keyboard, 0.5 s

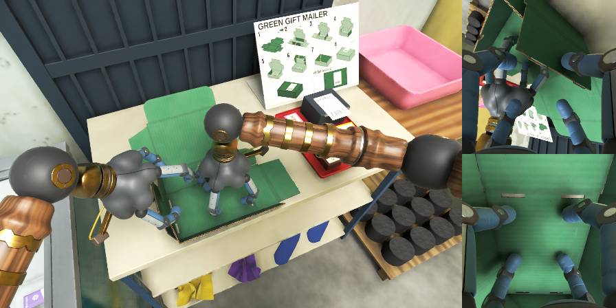R -18 689 403, -1 100 0, -38 -1 -93, 94, tips 0 -57 179, 57 0 179, 0 57 179, -57 0 179. L -150 553 336, 40 82 42, -85 50 -18, 91, tips 0 55 179, 54 0 179, 0 -55 179, -55 0 179. Base. Camera 1530, 0 78 62, 100 0 0

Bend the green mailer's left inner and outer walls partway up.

R> middle -1 0 -1 L> d22 r3 w9 x2
